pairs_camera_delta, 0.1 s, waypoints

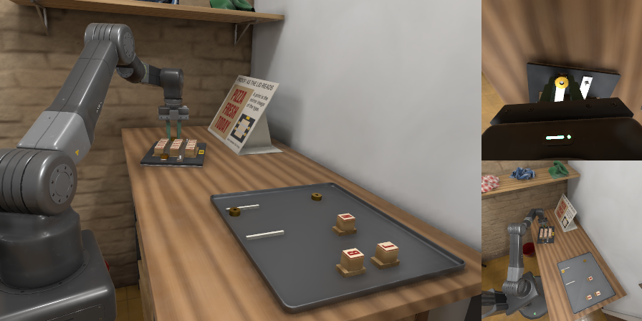R -260 -89 1302, -5 95 31, 96 -4 26, 25. Base. Camera 365, 5 -95 -31

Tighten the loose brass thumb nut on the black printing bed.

position x=+2 y=+1 z=-2 rotation rx=-0.9 ry=+5.3 rz=+1.3 grip=+8 | base forward=+0 left=+0 turn_left=+0.0
